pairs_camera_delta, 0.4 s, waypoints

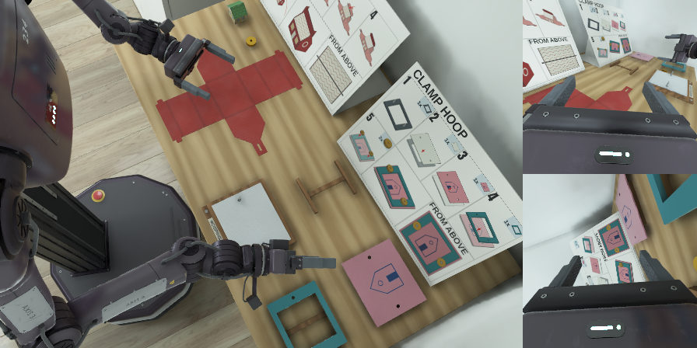R 129 189 1029, 98 6 20, -21 13 97, 95. L -107 -240 1178, 87 48 -8, -48 81 -34, 110. Base. Camera 1134, 2 -35 -94

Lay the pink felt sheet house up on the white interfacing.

R: position x=+61 y=+17 z=+46 rotation rx=-12.3 ry=-0.7 rz=-0.9 | L: position x=+0 y=+0 z=+0 rotation rx=+0.0 ry=+0.1 rz=+0.0
